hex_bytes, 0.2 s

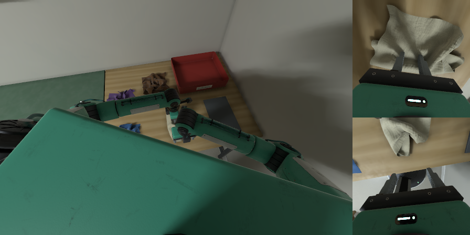R 38 663 229, 0 100 0, 98 0 20, 80. L -7 755 397, 7 100 1, 13 0 -99, 36. Base. Head 18 62. Camera 780, 0 88 47, 100 0 0

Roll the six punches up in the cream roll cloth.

8008008008008008004617DB8097FF800800800AC8800800800800800
